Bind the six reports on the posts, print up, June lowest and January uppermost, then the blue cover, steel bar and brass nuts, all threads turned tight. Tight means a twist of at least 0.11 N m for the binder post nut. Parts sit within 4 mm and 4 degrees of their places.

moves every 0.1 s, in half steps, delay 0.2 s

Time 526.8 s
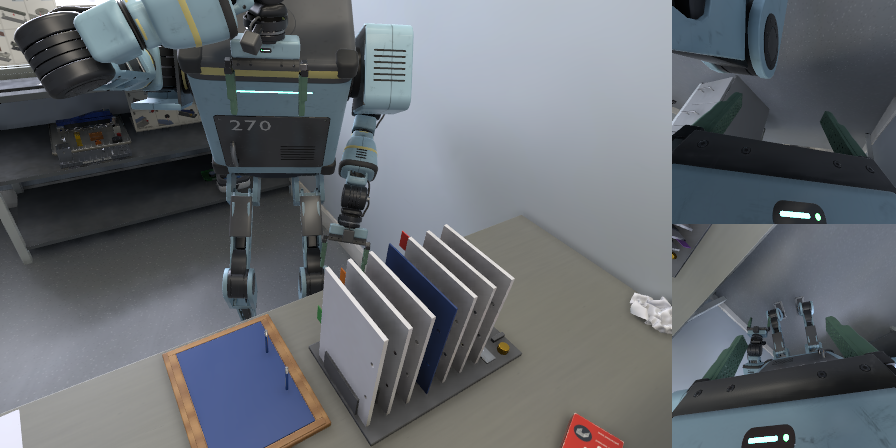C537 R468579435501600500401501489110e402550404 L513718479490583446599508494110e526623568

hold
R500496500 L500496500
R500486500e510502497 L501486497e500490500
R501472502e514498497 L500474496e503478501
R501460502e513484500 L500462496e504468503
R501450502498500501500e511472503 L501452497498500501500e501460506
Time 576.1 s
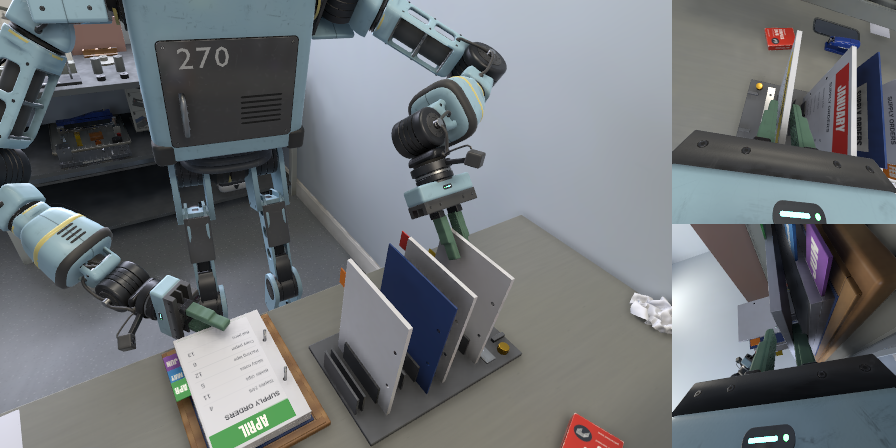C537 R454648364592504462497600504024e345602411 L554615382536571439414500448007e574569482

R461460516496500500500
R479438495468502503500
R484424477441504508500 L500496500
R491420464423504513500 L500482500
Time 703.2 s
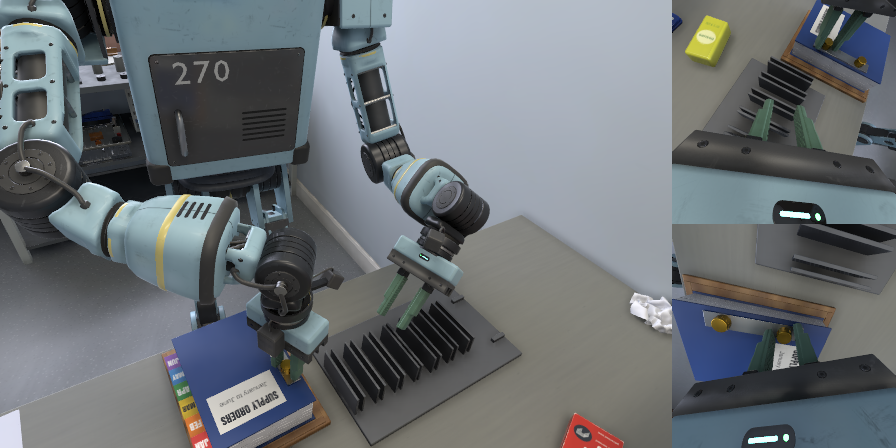C537 R485645345500600500593500464027e411575357 L526636364452570447426501568030e530615465

R500500500501380502500
R500498500502382499500
R500500500502398499473
R499500498500480500500e501492497
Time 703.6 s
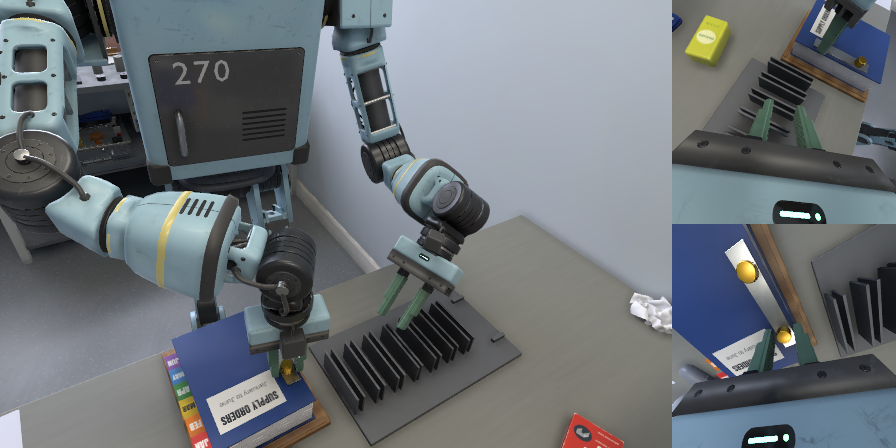C537 R485645345500600501587500550027e412572356 L526636364452570447426501568030e530615465

R500500500500568500500
R500498500500612500500
R500498500498620501500
R500498500498620501500
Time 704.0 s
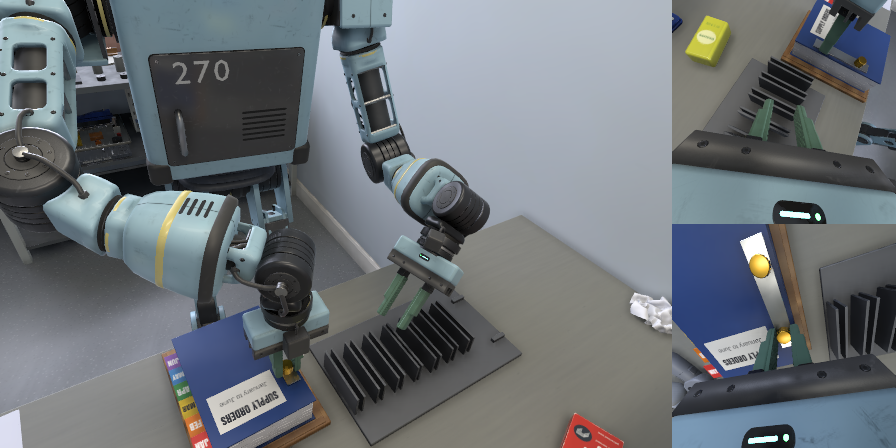C537 R485645345500600501597500525018e411573356 L526636364452570447426501568030e530615465

R500498500500620500500e498514505
R500498500500620500500
R500498500498618501500
R501498502498618501500
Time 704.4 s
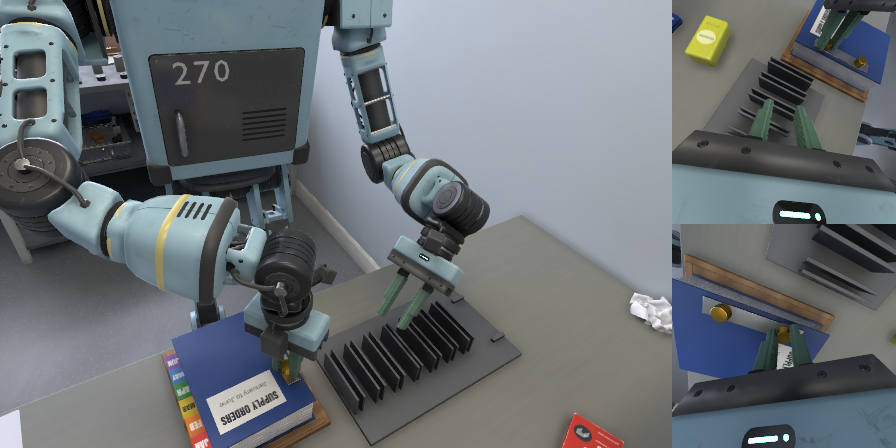C537 R485645345500600501580501440018e411577358 L526636364452570447426501568030e530615465

R501498502497620499500
R501498502499620498500e498516510
R501498502499620498500
R501498502500620500500
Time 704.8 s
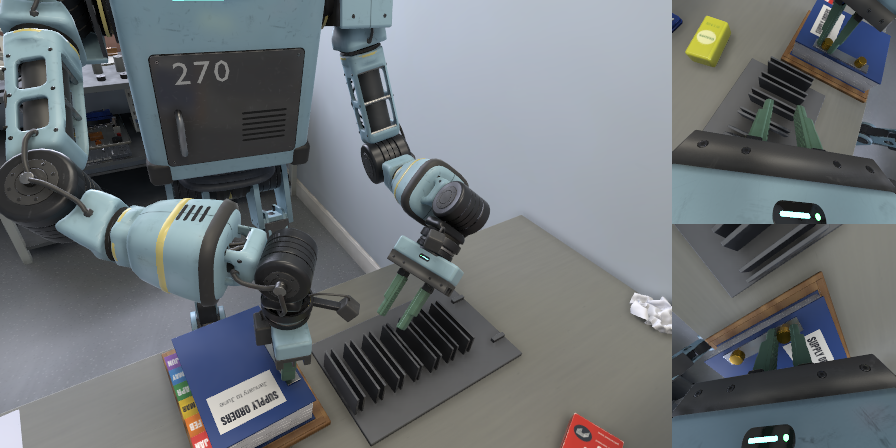C537 R485645345500600500503500400018e411581360 L526636364452570447426501568030e530615465

R501498502500618500500
R501498502500618500500
R502498504500620500500e504520516
R502498504499620498500
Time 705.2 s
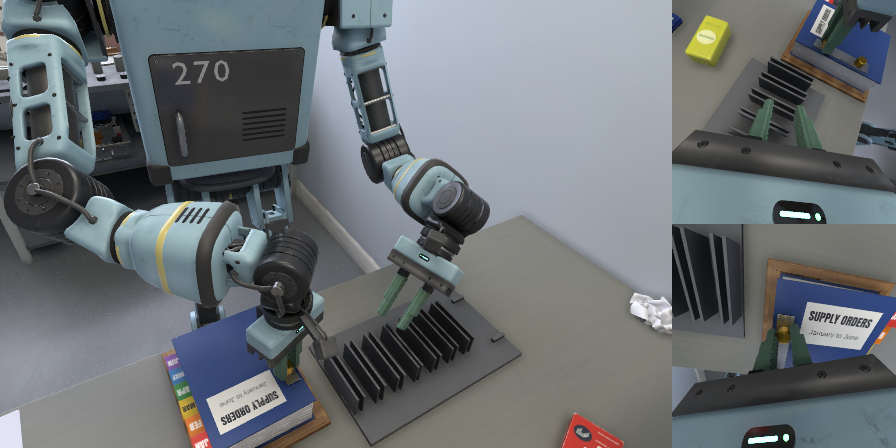C537 R485645345500600501424500435018e411586364 L526636364452570447426501568030e530615465

R504496503499620498500
R504496503500618500500
R504496503500618500500e509520522
R504496503500618500500
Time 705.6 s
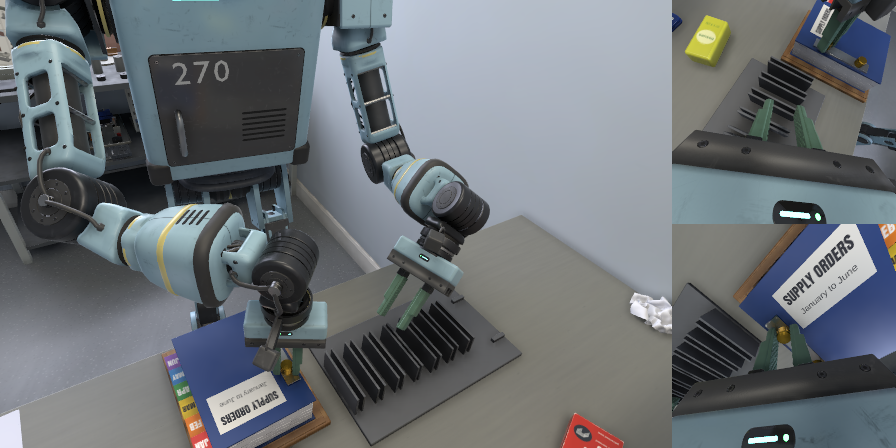C537 R485645345500600501402500519018e412591369 L526636364452570447426501568030e530615465

R504496503500620500500
R504496503497620499500
R504496503497610499500e514516527
R504496503499568498500
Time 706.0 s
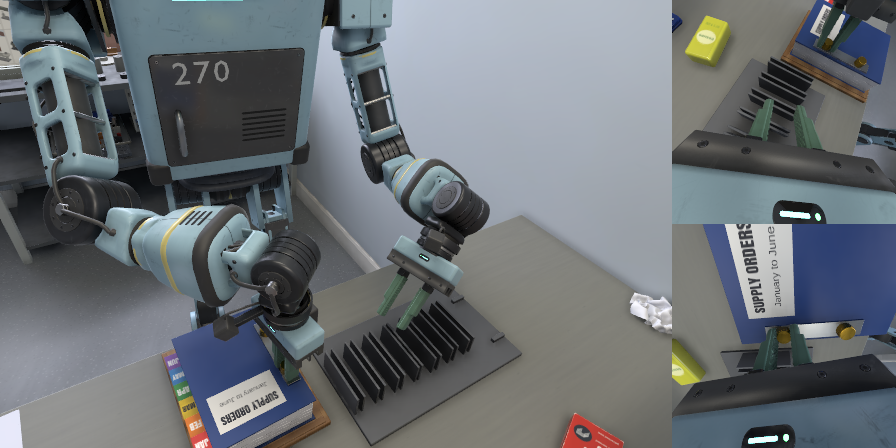C537 R485645345500600500454499589018e415596375 L526636364452570447426501568030e530615465

R505496502499526498500
R505496502500504500500
hold
hold
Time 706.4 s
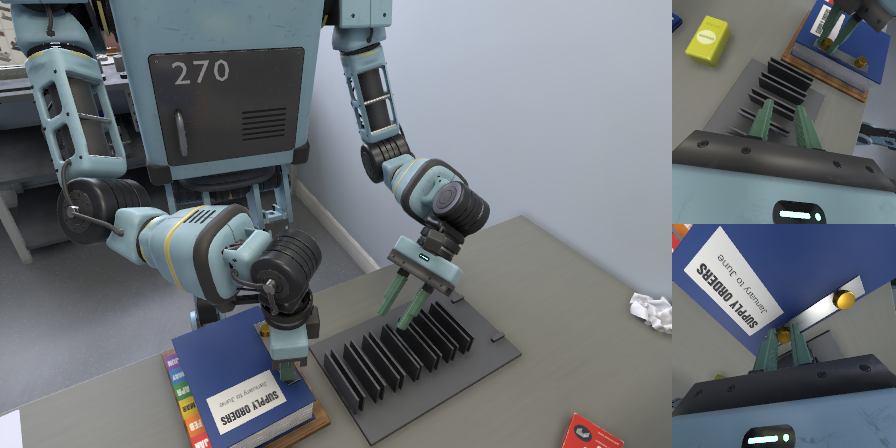C537 R485645345499600500484500599018e416597377 L526636364452570447426501568030e530615465

R504496503501448497510
R504496503501398497509
R503498501500380500500e487476466
R500502500501380502500
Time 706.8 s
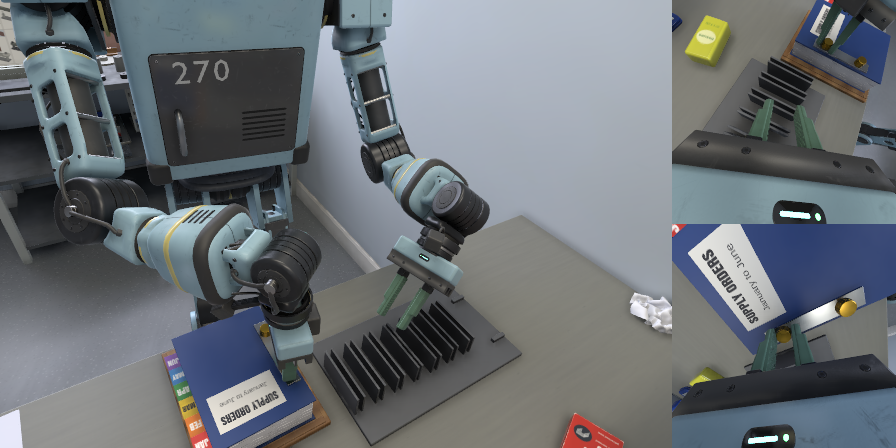C537 R485645345500600500440500580027e414596375 L526636364452570447426501568030e530615465

R499500498501380502500
R500500500502380499500
R500500500502382499500
R498500501500382500500e493474474
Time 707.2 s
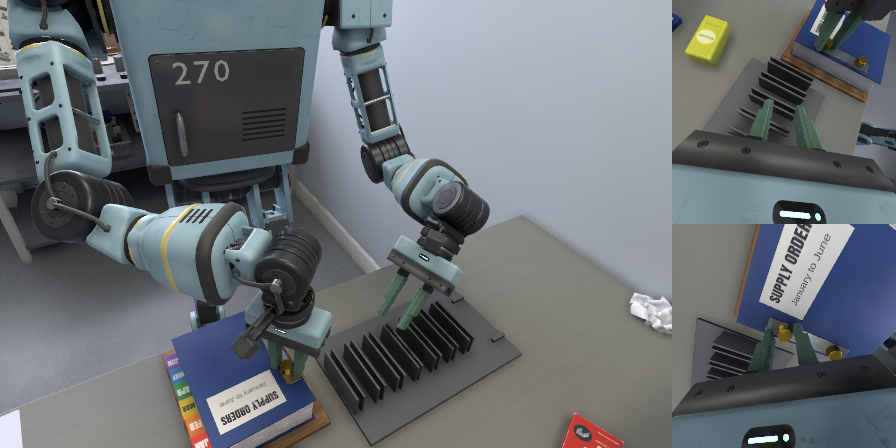C537 R485645345500600500401500514027e412591368 L526636364452570447426501568030e530615465

R500500500500380500500
R499500498503380501500
R500500500503382501500
R499500498500382500500
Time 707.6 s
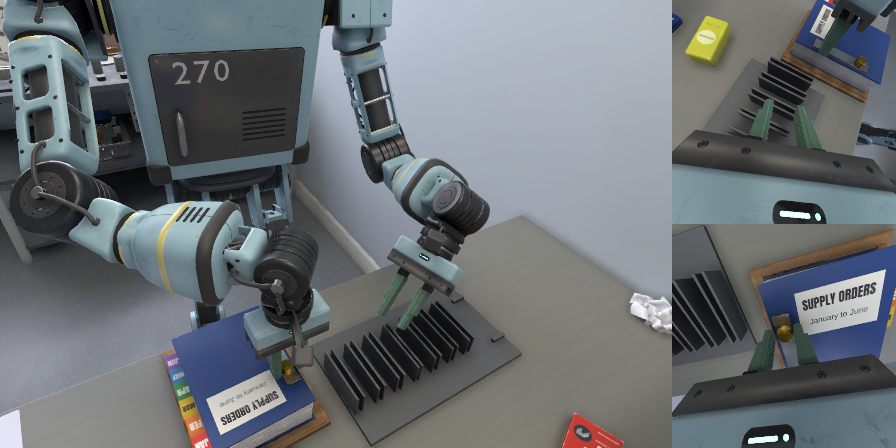C537 R485645345500600501427500431027e411585364 L526636364452570447426501568030e530615465

R498500501500380500500
R500498500500380500500e500474482
R500500500500382500500
R499500498501382502500
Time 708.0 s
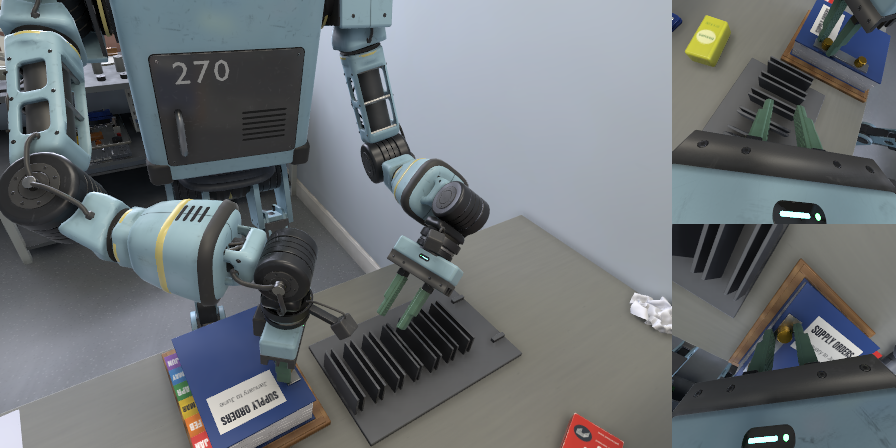C537 R485645345500600500508500400027e411581360 L526636364452570447426501568030e530615465

R500500500503380501500
R500498500502380499500
R499500498500382500500
R499500498500382500500e502478487
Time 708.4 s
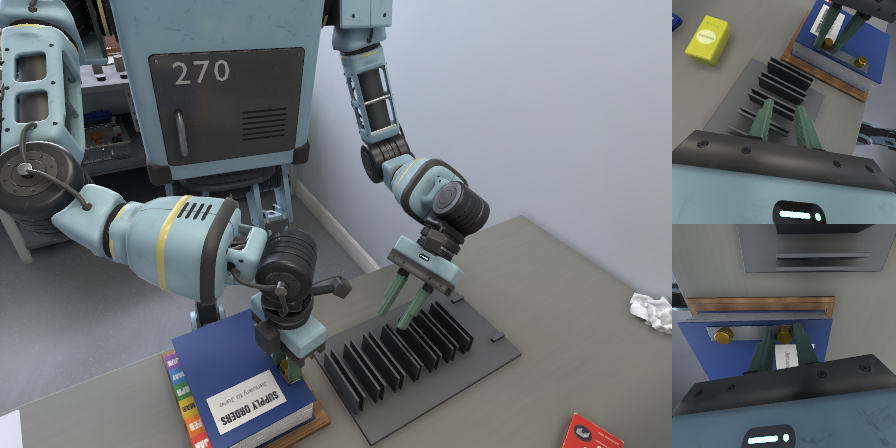C537 R485645345500600501583500444027e411576358 L526636364452570447426501568030e530615465

R500500500500380500500
R498500501500380500500
R500500500503380501500
R500500500501398502473
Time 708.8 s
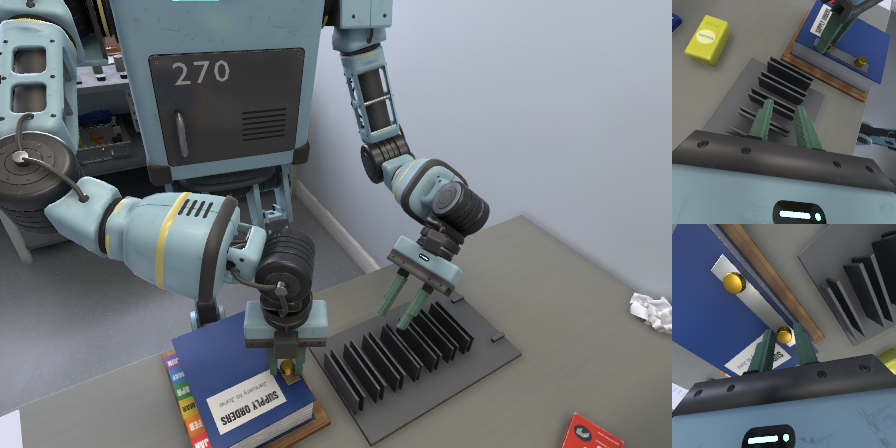C537 R485645345500600500596500530027e411572356 L526636364452570447426501568030e530615465

R503498501500480500500
R500500500499568498500e496504502
R500500500499612498500
R500500500500620500500
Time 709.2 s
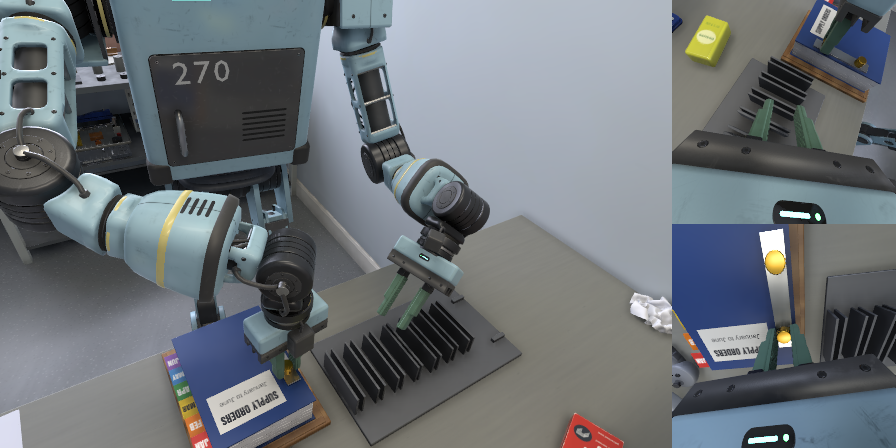C537 R485645345500600500593500536018e412571355 L526636364452570447426501568030e530615465

R500500500500620500500
R500500500500620500500
R500500500500620500500e499516507
R500500500500620500500
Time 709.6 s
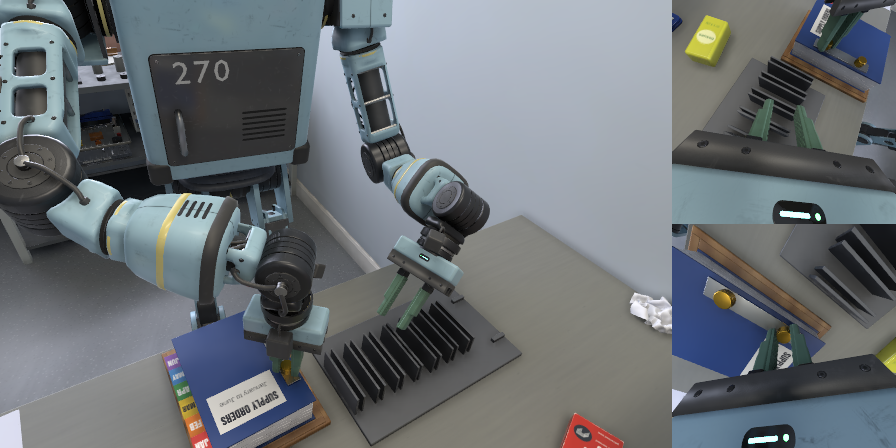C537 R485645345500600501591500459018e411576358 L526636364452570447426501568030e530615465

R501500502498620501500
R501500502498618501500
R501500502499618498500e498518510
R501498502499620498500
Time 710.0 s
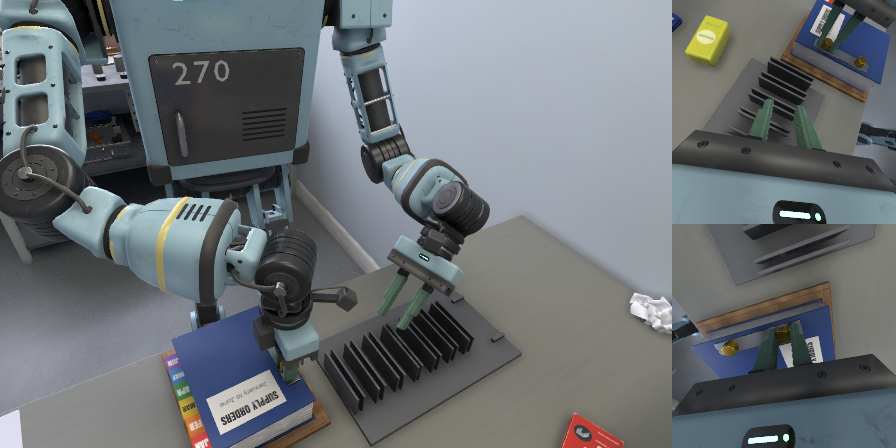C537 R485645345500600501525501403018e411580360 L526636364452570447426501568030e530615465

R501498502500620500500
R501498502500618500500
R501498502498618501500
R502498504498620501500e504518516
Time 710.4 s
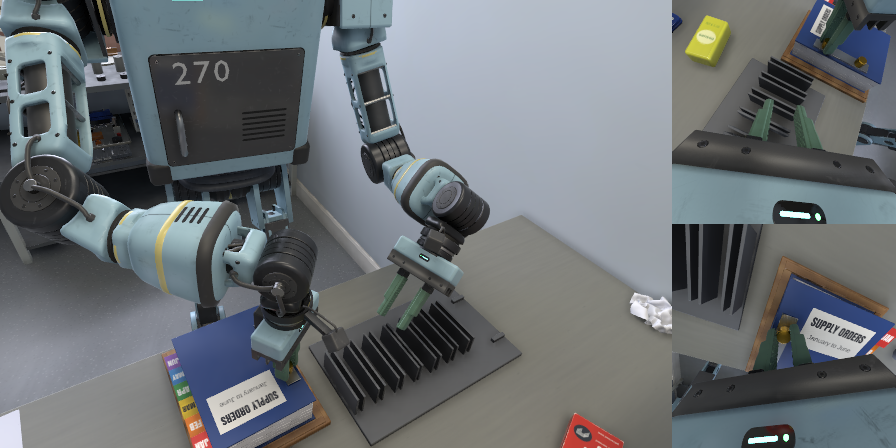C537 R485645345500600501440501420018e411584363 L526636364452570447426501568030e530615465

R502498504499620498500
R504498503499618498500
R504498503500618500500
R504498503500620500500
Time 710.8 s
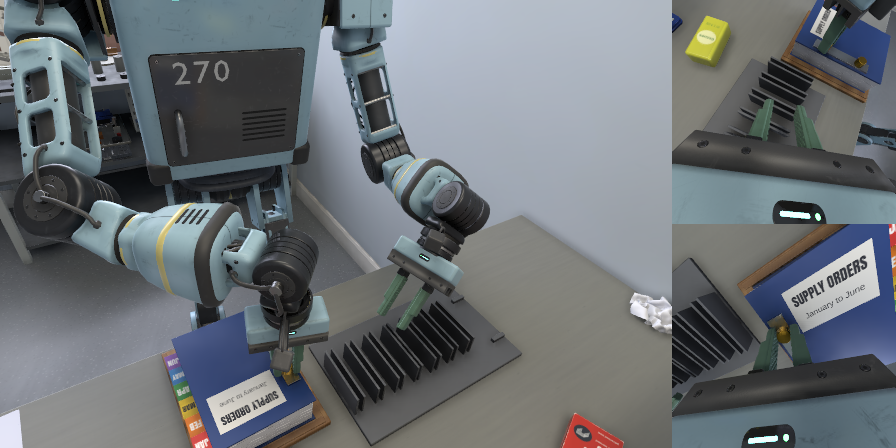C537 R485645345500600500400500497018e412589367 L526636364452570447426501568030e530615465

R504496503499620498500e509520522
R504496503499618498500
R504496503499618498500
R504496503499612498500
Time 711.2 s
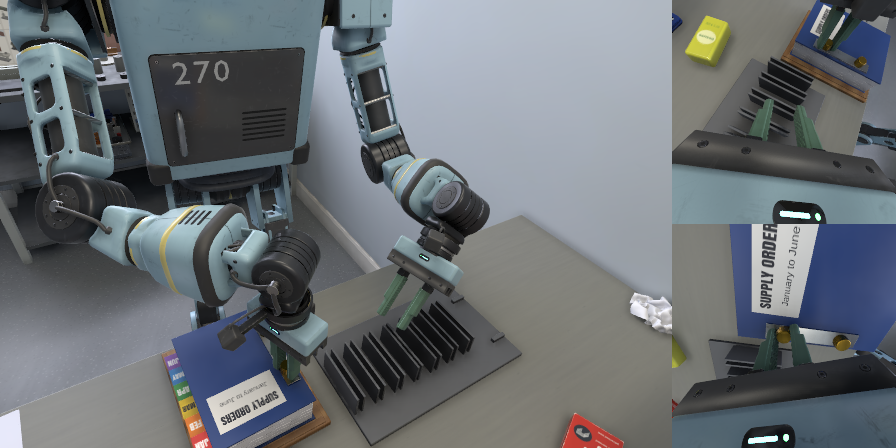C537 R485645345500600500444499583018e413594372 L526636364452570447426501568030e530615465

R504496503500570500500
R503498501500526500500
R501498502
hold
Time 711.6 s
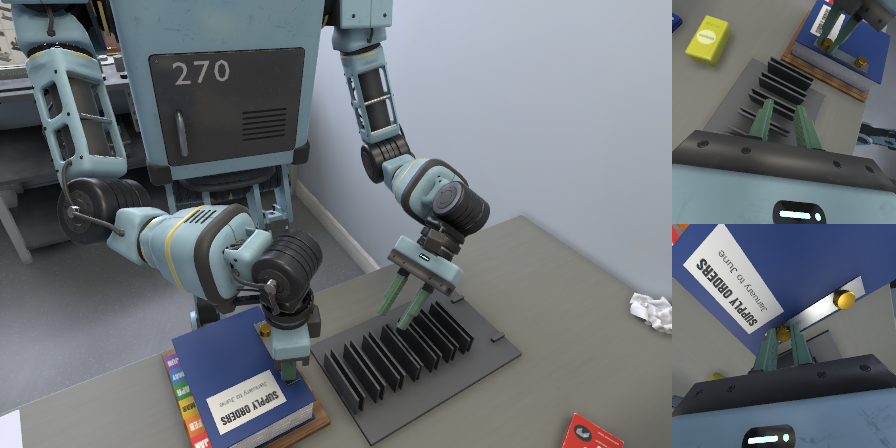C537 R485645345500600501483499599018e416597377 L526636364452570447426501568030e530615465

R501498502500492500510e497494490
R501498502500450500509
R500498500500404500500
R499500498500384500500
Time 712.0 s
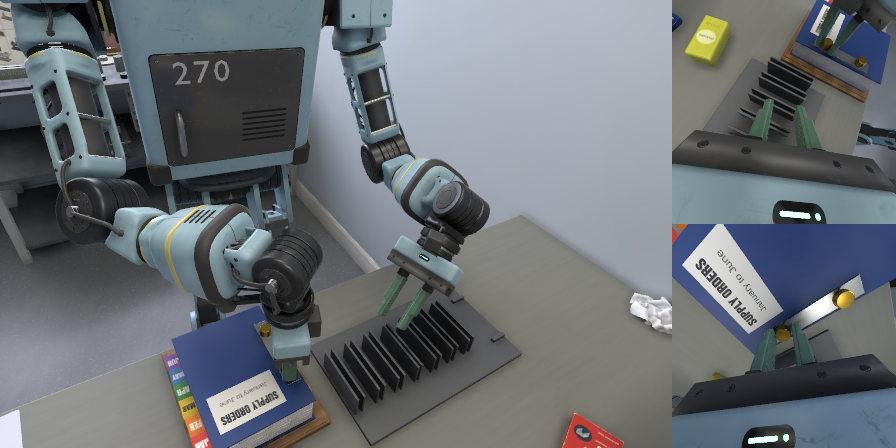C537 R485645345500600500468500595027e415596375 L526636364452570447426501568030e530615465

R499500498500380500500
R500500500503380501500e489474470
R500500500503382501500
R499500498500382500500
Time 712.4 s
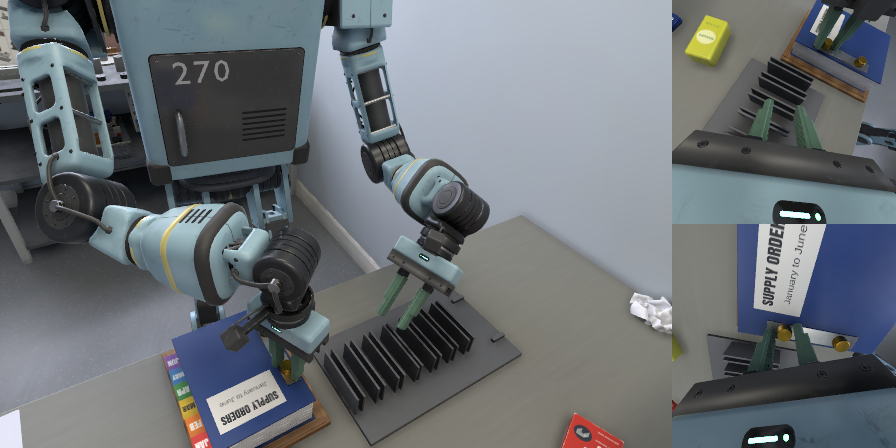C537 R485645345500600500406500535027e413591369 L526636364452570447426501568030e530615465

R498500501500396500473
R498500501500480500500
R501500502500570500500e504510512
R503500501500612500500
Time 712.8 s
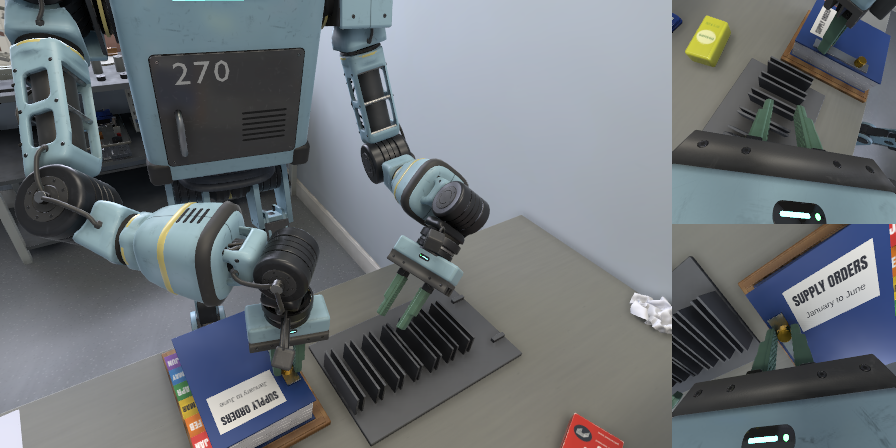C537 R485645345500600500402500478019e411589366 L526636364452570447426501568030e530615465

R503500501500620500500
R503500501499622498500
R503500501499622498500e511522526
R503498501500622500500
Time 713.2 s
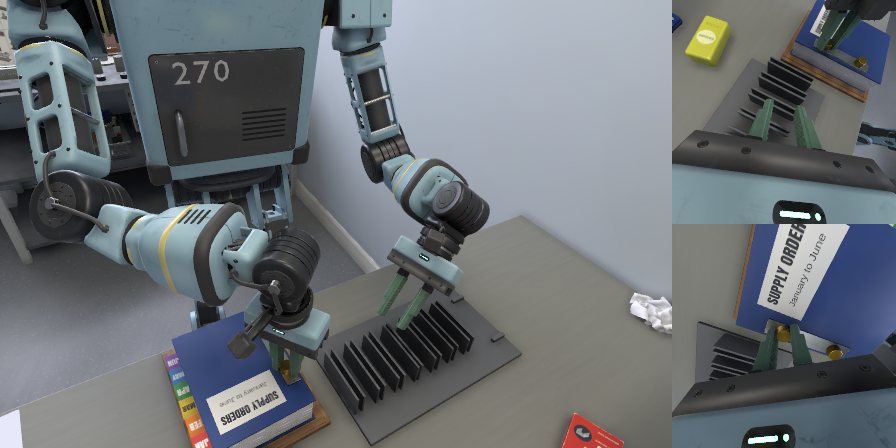C537 R485645345500600500419500559019e413593371 L526636364452570447426501568030e530615465

R502498499500614500500
R500500500498572501500
hold
R498500501500504500500
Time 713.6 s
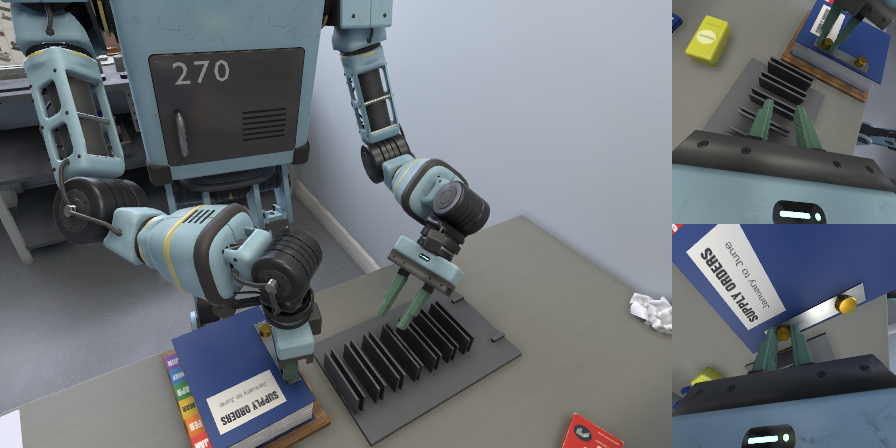C537 R485645345500600500481500598019e416597377 L526636364452570447426501568030e530615465

hold
R498500501500500500522
hold
hold
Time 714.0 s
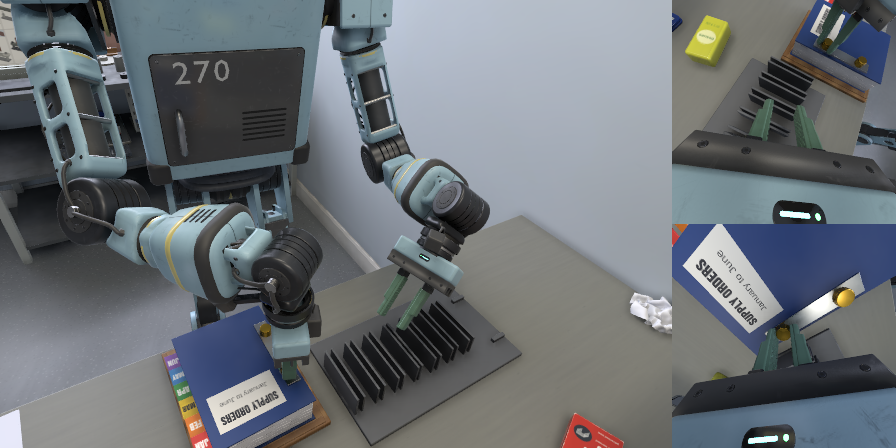C537 R485645345500600500483500599028e416597377 L526636364452570447426501568030e530615465

hold
R500498500500498500500
R500490500500488500500
R500478500500476500500
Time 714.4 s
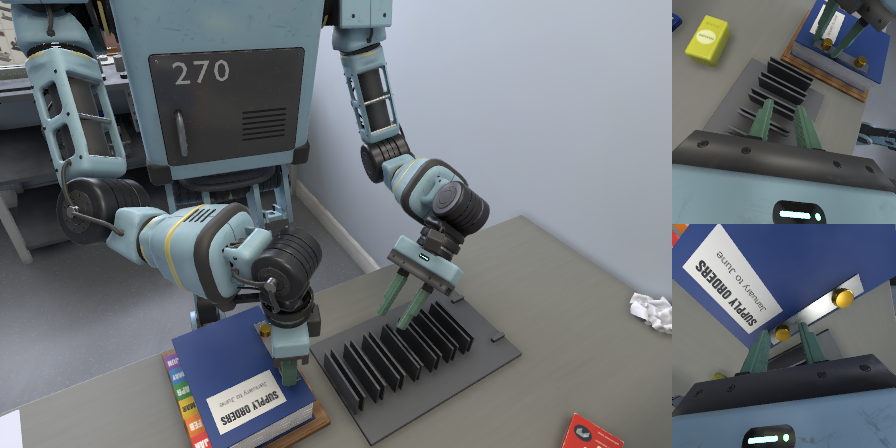C537 R485645345500600500482500598040e415597377 L526636364452570447426501568030e530615465

R500462500501458502500e493480474
R498450501500444500500
R493450499490442494500
R485458501479446486500
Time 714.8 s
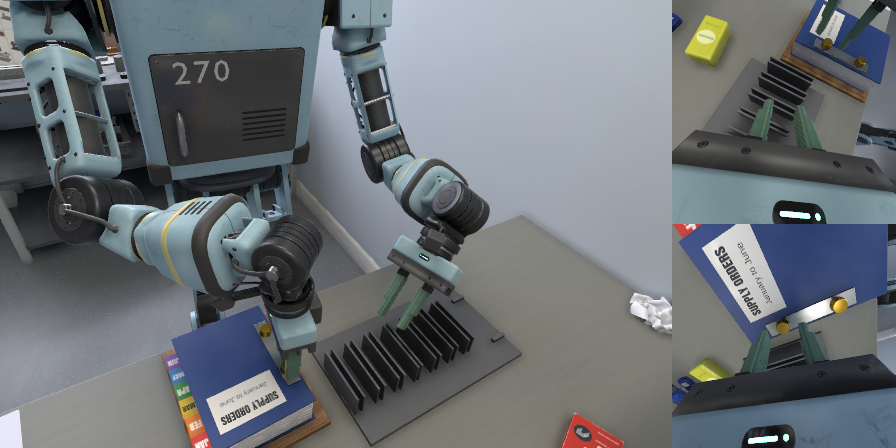C537 R485637345500600500455500589040e414594372 L526636364452570447426501568030e530615465

R478464505473446483500
R471466506470444482500
R460468510468444483500
R448468513468446485500e394494487
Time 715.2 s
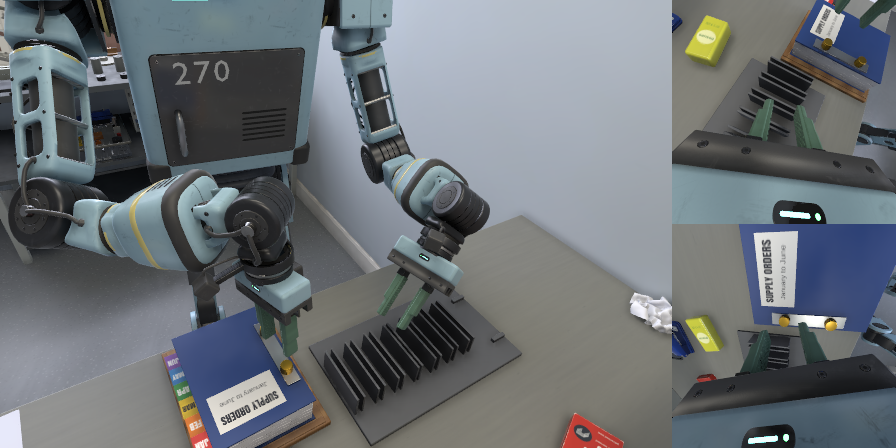C537 R481628346515597483424523561040e399595369 L526636364452570447426501568030e530615465

R447470516471452488500
R451474514475460491500
R462482513481470494500
R473486509487478496500
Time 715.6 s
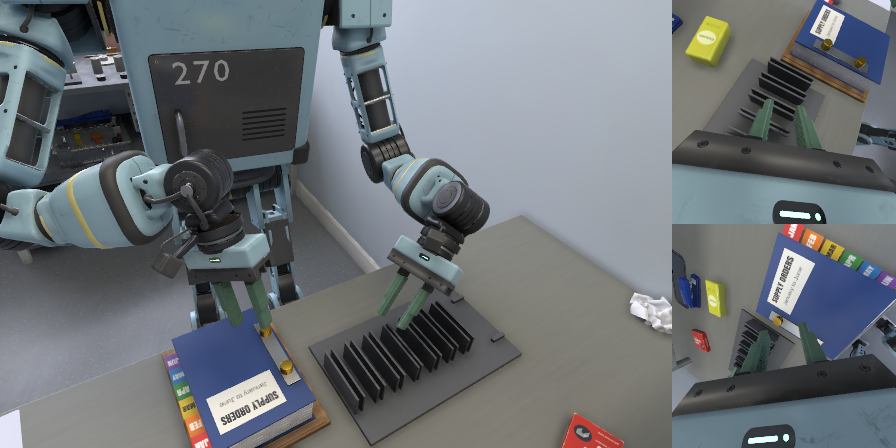C537 R469622349533590470411540522040e378594367 L526636364452570447426501568030e530615465

R486492503492488497500
hold
R500500500
hold
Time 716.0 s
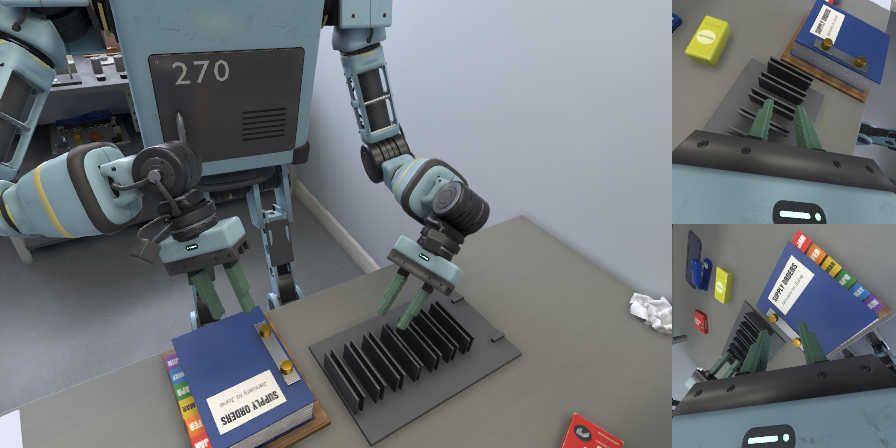C537 R466620350538587468410543510040e371592368 L526636364452570447426501568030e530615465

hold
hold
hold
hold
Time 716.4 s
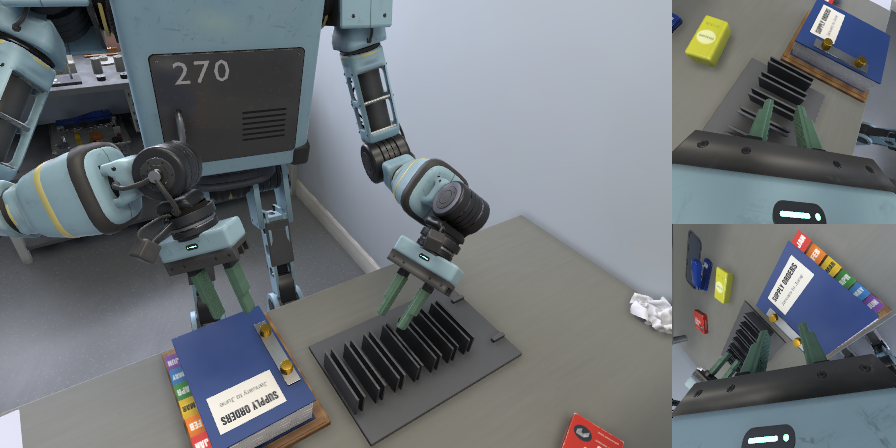C537 R466620350538587468410543510040e371592368 L526636364452570447426501568030e530615465

hold
hold
hold
hold
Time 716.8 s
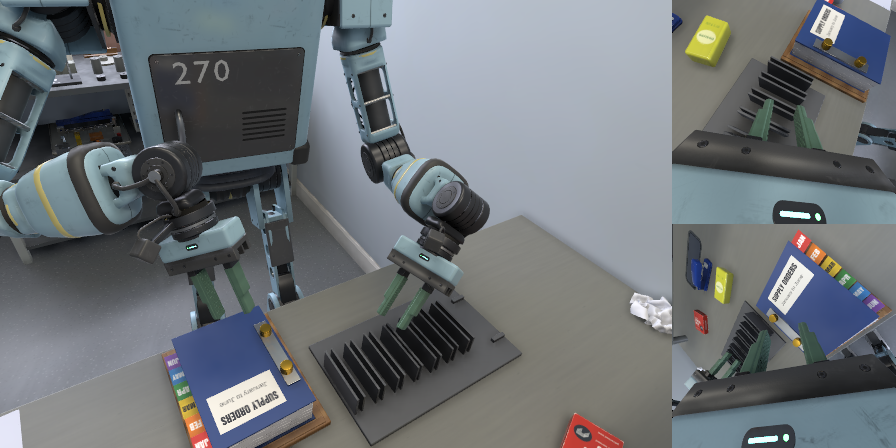C537 R466620350538587468410543510040e371592368 L526636364452570447426501568030e530615465

done
